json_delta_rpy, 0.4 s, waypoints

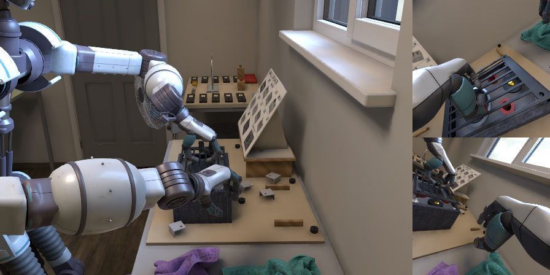R 681 -261 1036, 31 34 -89, 59 66 46, 40, tips 21 27 153, 33 88 155, 9 88 155. L 614 44 1011, -1 -2 -100, -100 1 1, 10, tips 24 -37 134, 26 -79 136, 9 -56 79. Base. Camera 657 -1186 1588, -2 93 -37, 100 1 -3

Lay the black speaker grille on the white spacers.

{"right": {"position": {"x": -0.3, "y": -0.1, "z": 0.1}, "thumb": {"thumb_x": -0.1, "thumb_y": -0.6, "thumb_z": 0.0}, "middle": {"middle_x": 0.0, "middle_y": -0.1, "middle_z": 0.0}}, "left": {"position": {"x": 0.2, "y": -1.0, "z": -2.0}, "rotation": {"roll": -0.1, "pitch": 0.0, "yaw": 0.1}, "grip": 0.00, "thumb": {"thumb_x": 1.9, "thumb_y": -19.3, "thumb_z": -9.2}, "index": {"index_x": 3.7, "index_y": 18.7, "index_z": -10.0}, "middle": {"middle_x": 0.1, "middle_y": 0.8, "middle_z": 0.6}}}
